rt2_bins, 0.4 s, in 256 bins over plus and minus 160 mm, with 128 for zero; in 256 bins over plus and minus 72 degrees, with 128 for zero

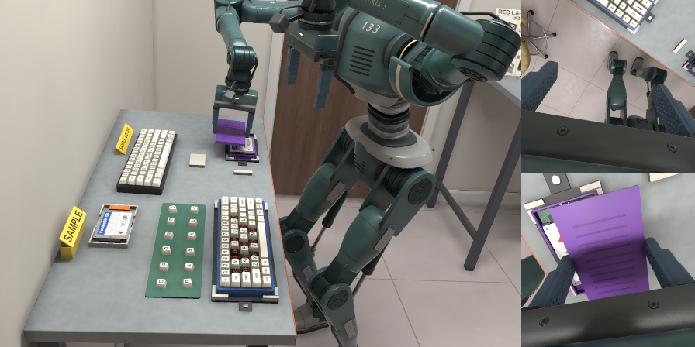R 394 -107 58, 6 -2 -100, 93 -37 6, 81. L 398 268 326, 0 0 -100, 0 -100 0, 110. Base. Camera 867 1066 667, -38 -77 -50, -92 39 9

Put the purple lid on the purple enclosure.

0 129 130 122 128 128 131 77 128 128 128 128 128 128 0 128 128 128
